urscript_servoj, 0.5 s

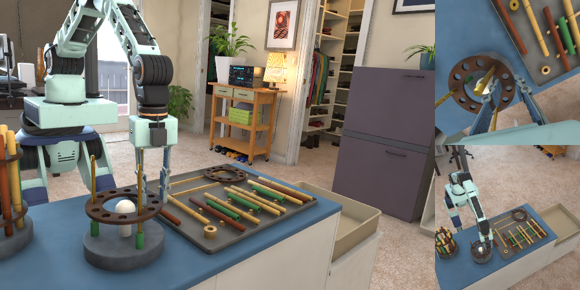R joints -2 53 -4 74 5 52 11, 646 -5 826, 2 1 -100, 27 96 2, 33. Torso joints 328. Base. Camera 1232 -363 1131, -71 66 -25, 67 74 7
servoj([-0.0281, 0.9336, -0.0729, 1.2842, 0.0937, 0.9032, 0.1978])
rq_move(193)
set_torso([0.328])
set_base([0.000, 0.000, 0.0000])

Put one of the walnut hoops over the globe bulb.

servoj([-0.0263, 0.9852, -0.0687, 1.2972, 0.0979, 0.8265, 0.1937])
rq_move(255)
